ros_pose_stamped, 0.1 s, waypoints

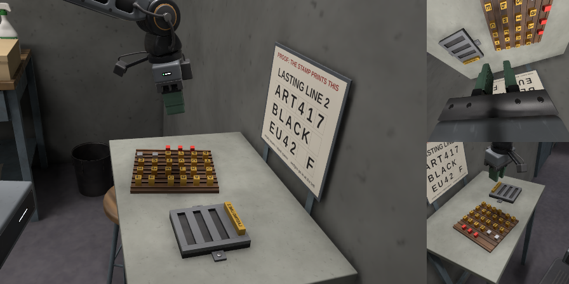R 500 209 1075, 21 1 -98, -2 100 1, 23. Camera 512 -533 1369, 9 89 -45, 99 -6 8
pose: {position: {x: 0.5002, y: 0.2086, z: 1.0750}, orientation: {x: -0.012, y: 0.994, z: 0.005, w: 0.107}}
gripper: {position: 0.0232}

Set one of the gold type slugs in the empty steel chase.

pose: {position: {x: 0.5552, y: 0.2079, z: 1.0274}, orientation: {x: -0.014, y: 0.991, z: 0.005, w: 0.137}}
